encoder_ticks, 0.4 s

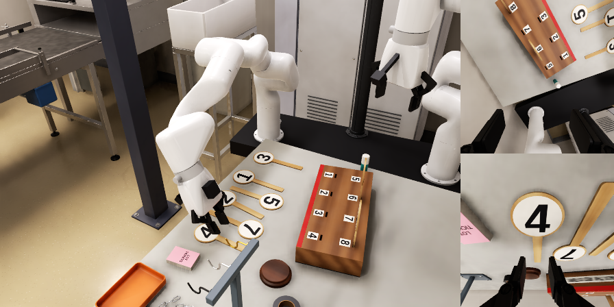R joints 6 43 -3 73 32 64 85, 723 -183 886, 4 46 -89, -100 9 0, 34. L joints 31 -21 -4 106 -1 94 2, 383 170 1158, 1 -2 -100, -43 -90 1, 89. Camera 1354 257 1628, -71 -43 -56, -48 87 -6
2120,2536,2016,2873,2416,2774,3013,34,2399,1813,2005,3255,2041,3114,2066,89

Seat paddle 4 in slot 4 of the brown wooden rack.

2126,2561,2022,2888,2424,2736,3000,34,2399,1813,2005,3255,2041,3114,2066,89
